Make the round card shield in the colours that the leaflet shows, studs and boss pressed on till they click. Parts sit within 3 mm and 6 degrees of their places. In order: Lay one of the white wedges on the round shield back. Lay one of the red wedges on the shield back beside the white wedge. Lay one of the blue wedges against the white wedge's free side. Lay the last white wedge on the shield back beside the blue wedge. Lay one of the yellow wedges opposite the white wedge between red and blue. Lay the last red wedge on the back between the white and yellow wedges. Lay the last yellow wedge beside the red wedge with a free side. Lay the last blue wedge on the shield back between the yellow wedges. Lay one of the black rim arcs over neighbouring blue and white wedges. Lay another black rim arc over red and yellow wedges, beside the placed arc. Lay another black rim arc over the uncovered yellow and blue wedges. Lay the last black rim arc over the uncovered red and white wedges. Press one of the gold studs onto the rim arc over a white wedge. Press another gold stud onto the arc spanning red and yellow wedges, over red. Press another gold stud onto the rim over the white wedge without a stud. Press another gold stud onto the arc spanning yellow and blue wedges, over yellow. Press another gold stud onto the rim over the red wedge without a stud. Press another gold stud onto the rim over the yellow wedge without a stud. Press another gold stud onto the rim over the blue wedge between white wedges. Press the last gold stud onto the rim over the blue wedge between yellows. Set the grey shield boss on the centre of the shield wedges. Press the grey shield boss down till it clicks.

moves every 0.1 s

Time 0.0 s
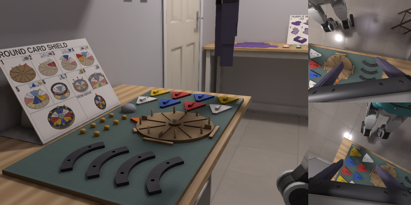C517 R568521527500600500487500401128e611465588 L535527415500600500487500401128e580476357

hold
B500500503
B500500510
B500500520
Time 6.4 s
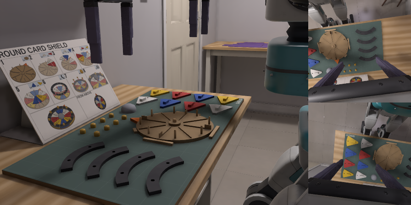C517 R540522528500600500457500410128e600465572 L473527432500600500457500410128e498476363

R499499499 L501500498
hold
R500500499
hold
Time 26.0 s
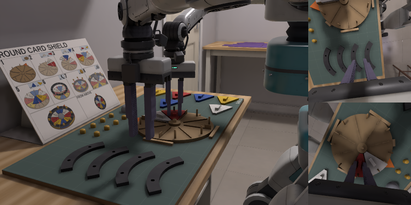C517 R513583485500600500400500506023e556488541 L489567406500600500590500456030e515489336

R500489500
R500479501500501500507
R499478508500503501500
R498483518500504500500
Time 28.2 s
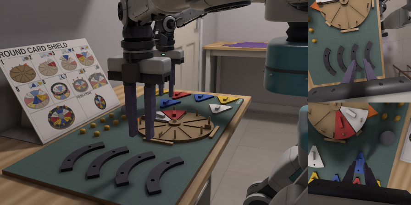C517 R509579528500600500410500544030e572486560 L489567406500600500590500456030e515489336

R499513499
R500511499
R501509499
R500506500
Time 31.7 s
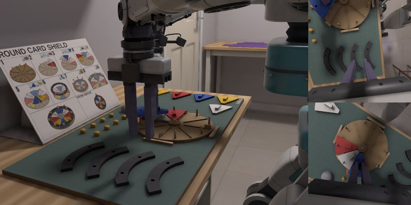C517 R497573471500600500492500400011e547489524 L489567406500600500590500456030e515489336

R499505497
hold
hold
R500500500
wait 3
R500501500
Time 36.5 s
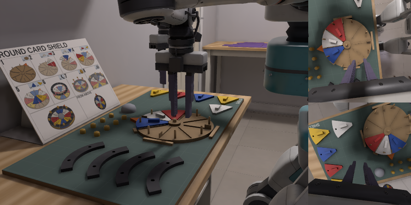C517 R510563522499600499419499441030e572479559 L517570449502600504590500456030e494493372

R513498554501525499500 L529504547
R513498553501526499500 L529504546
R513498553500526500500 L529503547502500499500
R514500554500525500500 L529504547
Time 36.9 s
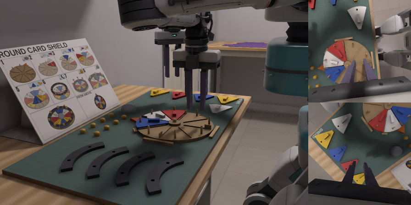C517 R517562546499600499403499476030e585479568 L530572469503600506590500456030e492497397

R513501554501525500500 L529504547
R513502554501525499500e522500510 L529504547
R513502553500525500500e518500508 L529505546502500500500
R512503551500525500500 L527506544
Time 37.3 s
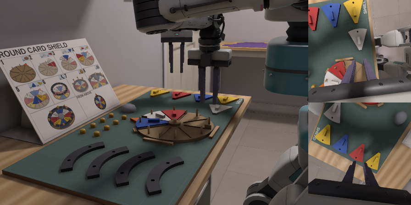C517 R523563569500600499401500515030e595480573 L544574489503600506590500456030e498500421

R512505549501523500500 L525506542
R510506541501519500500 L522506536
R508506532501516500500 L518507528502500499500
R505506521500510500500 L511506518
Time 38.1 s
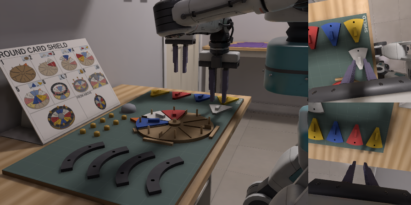C517 R528567588500600500411500545030e600483575 L554578505503600508590500456030e509504439

R500500499
hold
hold
hold
L500506500
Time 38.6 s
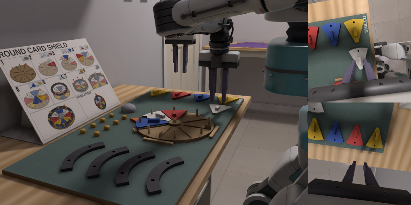C517 R528567588500600500411500545030e600483575 L554578506504600508590500456030e509504439

L500511500
L500513500
L500511500
L500509500
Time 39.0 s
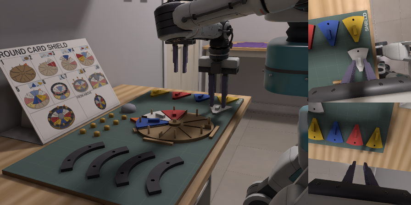C517 R528567588500600500411500545030e600483575 L554583506504600508590500456030e510506439

L500506500
L500503500
hold
L500500500500500500479
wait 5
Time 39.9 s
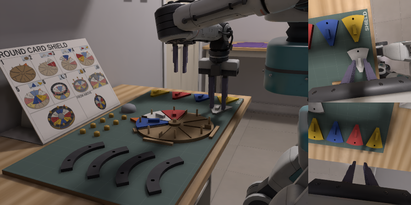C517 R528567588500600500411500545030e600483575 L554584506504600508590500456030e510507438

hold
hold
hold
hold
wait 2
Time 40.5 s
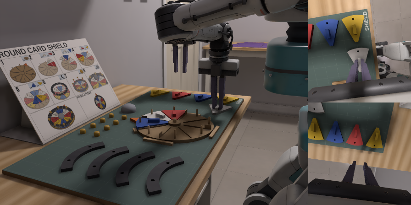C517 R528567588500600500411500545030e600483575 L554584506504600508590500456011e510507438

L500494500
L500488500
L500483500
L500482499500499500500
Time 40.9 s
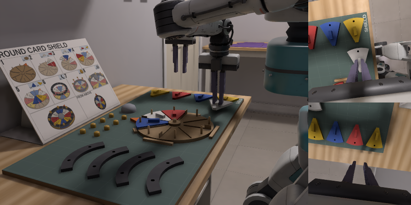C517 R528567588500600500411500545030e600483575 L554579506503600508590500456011e509505439

L497483497500495500500
L493486494500490500500
L485487488500479500500
L478488482500469500500
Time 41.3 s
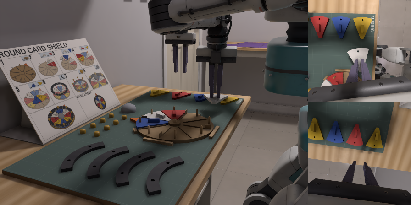C517 R528567588500600500411500545030e600483575 L549572502501600509598501479011e506502435

L476491479500464500500
L476494478500463500500
L475495478499464500500
L475496478499464499500
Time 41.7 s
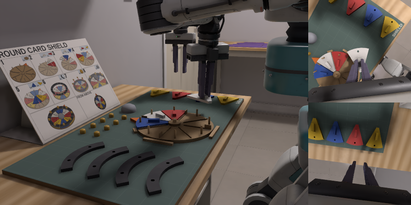C517 R528567588500600500411500545030e600483575 L538569492497600508594500533011e500501425

L476497478500463500500
L476498478500463500500
L476499478499464500500
L476500477499464500500
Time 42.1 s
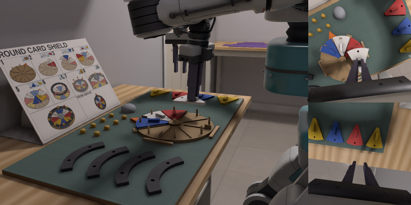C517 R528567588500600500411500545030e600483575 L527569483493600505562500578011e496502414

L476500477499464500500
L476500478500464500500
L476501478500464500500
L476501477499464500500
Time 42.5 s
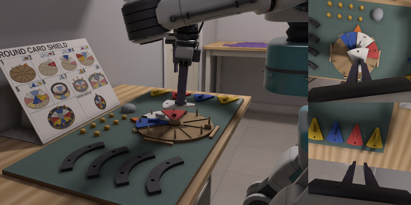C517 R528567588500600500411500545030e600483575 L516569473492600501512500599011e494504404

L476502477499464501500
L477503478499464501500
L478504479500465500500
L479505481500468500500
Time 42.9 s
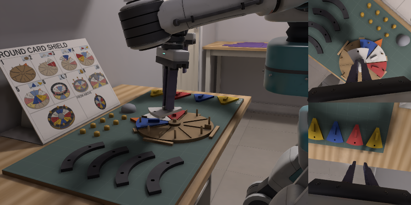C517 R528567588500600500411500545030e600483575 L506570463492600496459500591011e493506394

L483506484499474500500
L487506487499480500500
L491506491500486501500
L495507495500492501500
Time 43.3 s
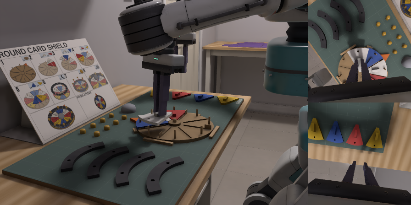C517 R528567588500600500411500545030e600483575 L501573458493600494435500576011e494507388

L498505498500496500500
hold
hold
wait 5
L501502500
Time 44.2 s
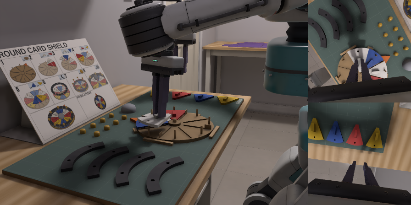C517 R528567588500600500411500545030e600483575 L500574458494600494434500575011e494508388

L501504500
L500505500
L499505500
L500506500
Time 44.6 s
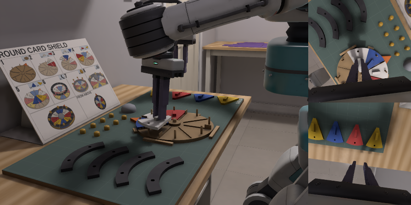C517 R528567588500600500411500545030e600483575 L500576458494600494434500575011e494509388

L500506500
L500506500
L500506500
L500505500e500499499
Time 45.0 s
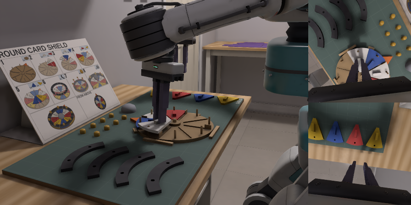C517 R528567588500600500411500545030e600483575 L500578458494600494434501575011e495510388

L500505500e500499499
L500505500e500501499
L500506500
L500506500
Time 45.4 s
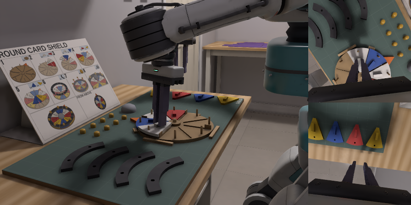C517 R528567588500600500411500545030e600483575 L500581458494600494434500575011e495510388

L500504500
L500502500
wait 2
L500501500500501500512
hold
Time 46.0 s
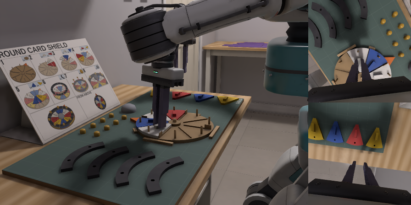C517 R528567588500600500411500545030e600483575 L500582458494600494434500575011e495511388

hold
hold
hold
hold
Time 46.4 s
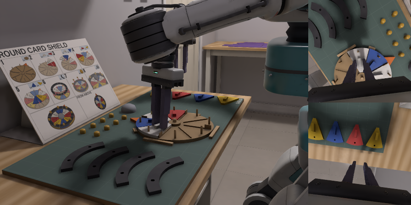C517 R528567588500600500411500545030e600483575 L500582458494600494434500575023e495511388

hold
hold
R496501497 L500490500
R490502493 L499479499500501500500
R482504486 L494474496501508500500
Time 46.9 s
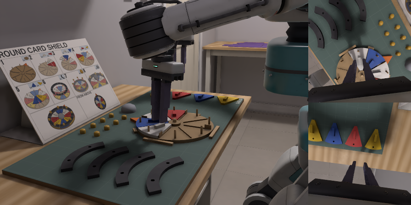C517 R525568586500600500411500545030e598483574 L500576458493600494436500577023e494509388

R476506480 L488473491501517499520
R469508476 L480477486500527499500
R465509473 L475482482500535499500
R465510473 L473487480500539499500
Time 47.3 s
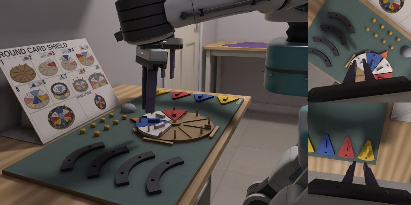C517 R511571575500600500411501545030e585486569 L491567451493600498475500597029e494502379

R469511475e469506481 L473490479500539499500
R475512480e474506482 L473492480500539499500
R482511486 L473494480500540499500
R489510492 L473495479499540499500
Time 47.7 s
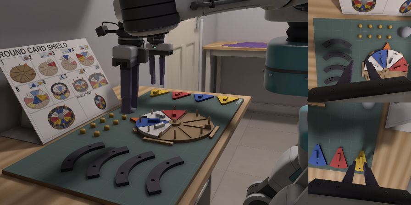C517 R501576568500600500411500545030e574489561 L479564443495600502534500594043e496498369

R494508496 L473496479499539499500
L473497480499539499500
L474498480499540499500
L474499479499540499500
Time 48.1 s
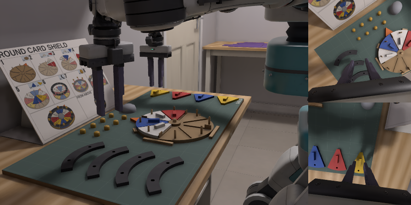C517 R500578567500600500411500545030e572490560 L467562434498600502581500559043e497496363

R500500500 L474500479499540500500
L473501478499540500500
L473502479499539500500
L474503480499538500500
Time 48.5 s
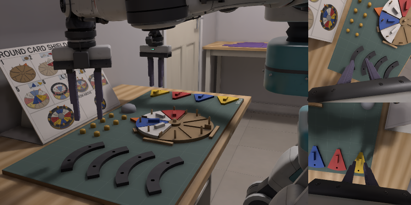C517 R500578567500600500411500545030e572490560 L455563425500600502600500503043e498495362

L475504481499536500500e499496502
L479506484499531501500
L483507487499525501500
L489508490499517501500
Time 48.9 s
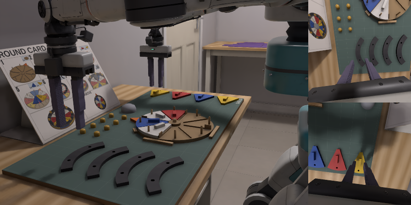C517 R500578567500600500411500545030e572490560 L446566418501600500592500461043e497494363

L494507494499510501500
L497504498
L499501500500501500500
hold
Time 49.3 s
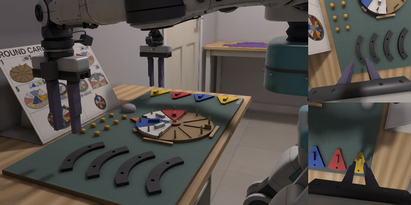C517 R500578567500600500411500545030e572490560 L445567417500600500590500456043e497495363

hold
R499506500 L500500500
R499512500
R499513500
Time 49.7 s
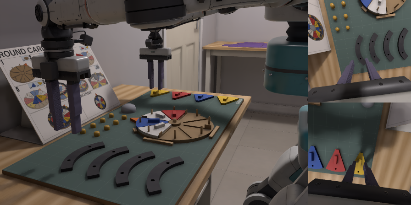C517 R500581567500600500411500545030e571492560 L445567417500600500590500456043e497495363

R499511500
R500508500
R500507500
hold
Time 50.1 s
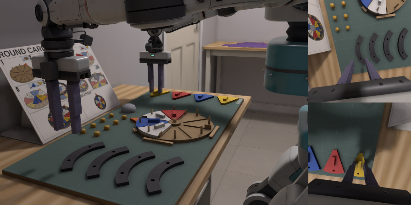C517 R500585567500600500411500545030e571494559 L445567417500600500590500456043e497495363

hold
R500499500501500500479
hold
hold
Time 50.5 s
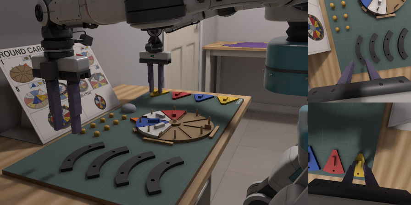C517 R500585567500600501410500545030e570494559 L445567417500600500590500456043e497495363

hold
hold
hold
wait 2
R500486500
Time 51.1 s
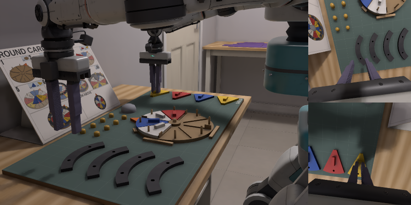C517 R500585567500600501411500545011e570494559 L445567417500600500590500456043e497495363

R500473499
R502474494500503500500
R504483486499507500500
R507487472500514500500
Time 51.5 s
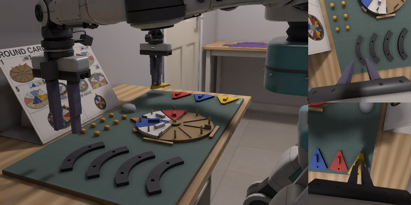C517 R500575564500600500413500549011e573488561 L445567417500600500590500456043e497495363

R510488457500522500500
R511490451500525500500
R512493450500526499500
R512495449499526499500e494487494
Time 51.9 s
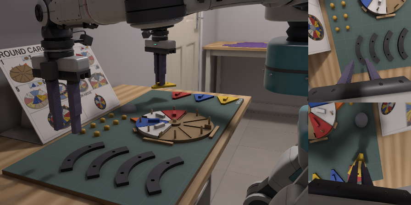C517 R505570544500600501435499576011e574482562 L445567417500600500590500456043e497495363

R512496450499527500500
R512497450499527500500
R512498449499527499500
R512498449500526499500
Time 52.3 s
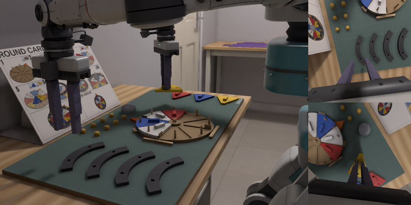C517 R509569521500600500470500596011e570478558 L445567417500600500590500456043e497495363

R512499449500526500500
R512500449500527500500
R512500450499527500500
R511500450499527500500
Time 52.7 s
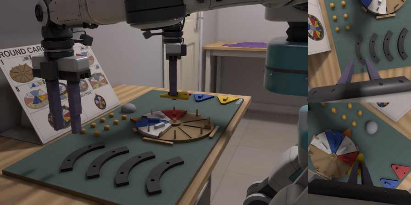C517 R514569499501600501510499600011e563476550 L445567417500600500590500456043e497495363

R511501449500526500500
R512502449500526500500e481496469
R512503450499526500500e482496467
R511504453499525500500
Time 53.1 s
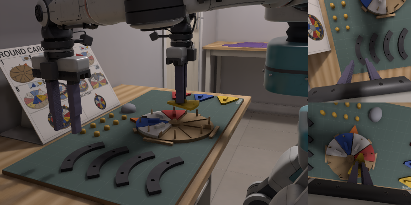C517 R519570476500600500547500588011e554474536 L445567417500600500590500456043e497495363

R511505456500524500500
R509506463500520500500
R507507471499515500500
R504507481499510500500
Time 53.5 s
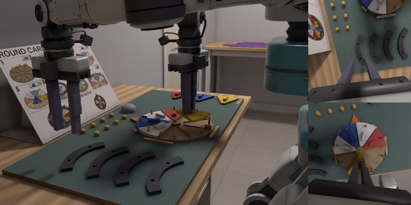C517 R523572460501600500571499570011e548475524 L445567417500600500590500456043e497495363

R502506490500506500500
R501504496
R500502499499500500500
R500500500
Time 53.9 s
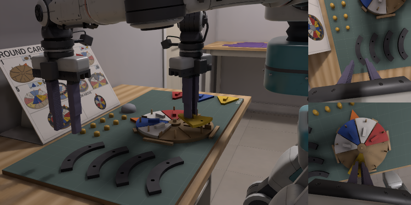C517 R523574457501600500575500566011e547477521 L445567417500600500590500456043e497495363

hold
hold
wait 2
R500501500
R500502500
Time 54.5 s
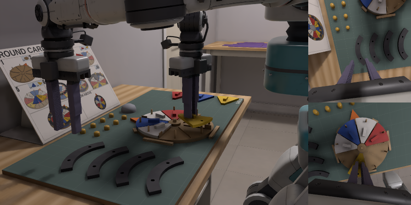C517 R523574457501600499575500566011e548477522 L445567417500600500590500456043e497495363

R500504500
R500505500
R500505500
R500505499
